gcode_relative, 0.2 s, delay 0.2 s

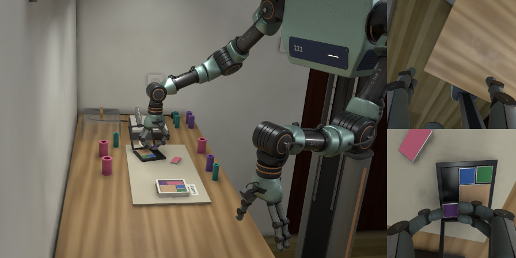R 348 -570 34, 0 0 -100, 99 -16 0, 21, tips 0 -21 130, 12 17 131, -12 17 131. L 544 237 144, 0 0 -100, 0 -100 0, 126, tips 0 75 145, 12 -74 147, -12 -74 147. Base. Camera 1273 877 717, -58 -75 -33, -80 59 7

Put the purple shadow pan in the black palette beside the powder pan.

T1 G91 G1 X0.6 Y1.5 Z-0.5 A0.0 B0.0 C0.0 S6.7
